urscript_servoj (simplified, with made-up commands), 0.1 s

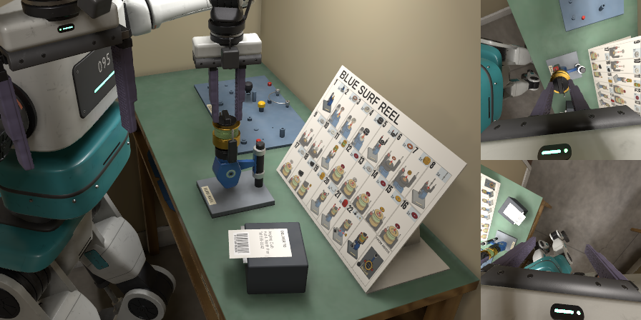R joints 164 61 -110 116 143 -115 100, 243 -278 405, 0 0 -100, -63 -78 0, 128. L joints 96 41 -72 124 106 -105 -161, 337 145 220, 0 0 -100, 92 39 0, 37. Torso joints 319. Base. Camera 552 -786 757, -16 81 -56, 98 20 1
right: servoj([2.8650, 1.0663, -1.9232, 2.0178, 2.4919, -2.0087, 1.7397])
right: rq_move(0)
left: servoj([1.6745, 0.7179, -1.2632, 2.1580, 1.8517, -1.8338, -2.8166])
left: rq_move(180)
set_torso([0.319])
set_base([0.000, 0.000, 0.0000])

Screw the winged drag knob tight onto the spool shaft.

left: servoj([1.6748, 0.7180, -1.2638, 2.1579, 1.8526, -1.8336, -2.8176])
left: rq_move(152)
set_base([0.000, 0.000, 0.0003])
